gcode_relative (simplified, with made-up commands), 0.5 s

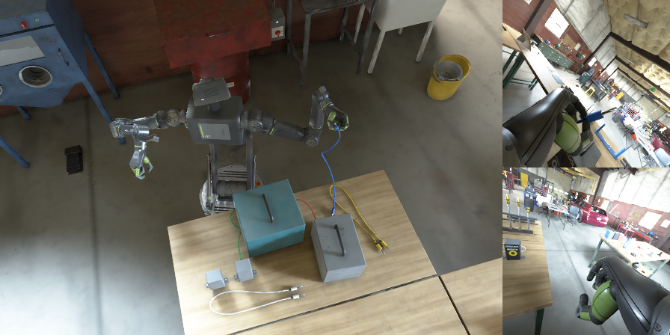R 402 -300 338, 34 24 -91, 91 -34 25, 16, tips 17 25 106, 17 68 107, 6 44 74, -10 40 66, -22 39 59. L 229 624 538, 99 -11 -12, -13 -99 -12, 0, tips 16 -37 106, 19 -54 108, 6 -45 62, -10 -43 55, -22 -42 51. Base. Camera 1311 412 2040, -50 -10 -86, -9 99 -6

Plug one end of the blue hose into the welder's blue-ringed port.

T1 G91 G1 X0.0 Y0.0 Z0.0 A0.0 B0.0 C0.0 S15.8
T2 G91 G1 X-7.9 Y-6.9 Z-8.5 A1.1 B0.4 C-0.1 S0.5
T2 M100 (thumb) -2.0 8.8 6.9
T2 M100 (index) -2.3 -7.9 6.9
